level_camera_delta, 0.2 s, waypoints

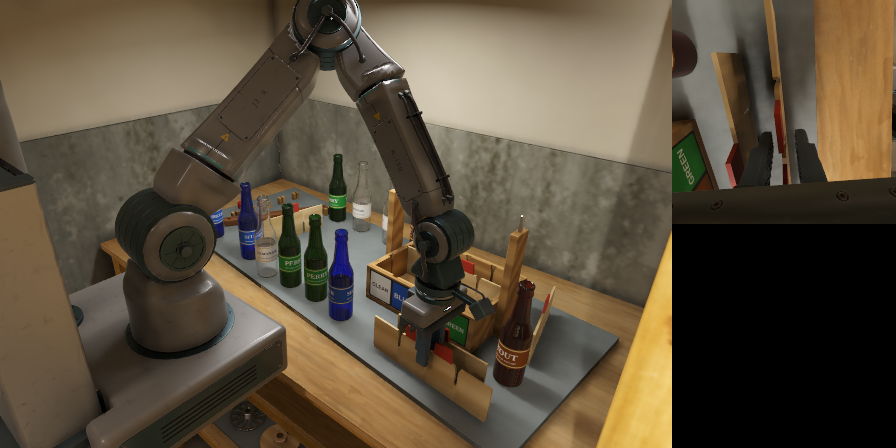R 157 554 633, -1 100 1, -75 0 -66, 21. Base. Camera 1477, 0 44 90, 100 0 0

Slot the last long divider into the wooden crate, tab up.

R501505500500500500500 B500500500
